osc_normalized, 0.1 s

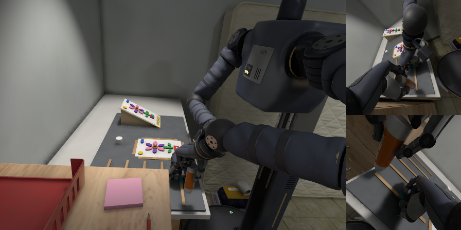R 348 70 17, 0 1 -100, 99 11 0, 11, tips 17 29 106, 17 65 108, 7 44 74, -10 40 66, -21 39 59. L 345 175 133, 0 0 -100, -29 96 0, 22, tips 15 -30 124, 23 -67 125, 6 -67 124, -10 -43 56, -22 -42 51. Base. Camera 509 637 531, -17 -90 -40, -98 15 9

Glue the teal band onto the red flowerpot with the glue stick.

[0.001, -0.001, -0.009, 0.000, 0.000, 0.000, 0.92, 0.000, 0.006, 0.000, 0.000, 0.000, 0.000, 0.000, 0.000, 0.000, 0.000, 0.000, 0.000, 0.000, 0.000, 0.000, 0.000, 0.000, 0.000, 0.000, 0.000, 0.000, 0.86, 0.010, 0.001, 0.000, 0.000, 0.000, 0.000, 0.002, -0.004, 0.006, 0.000, 0.000, 0.000, 0.000, 0.000, 0.000, 0.000, 0.000, 0.000]
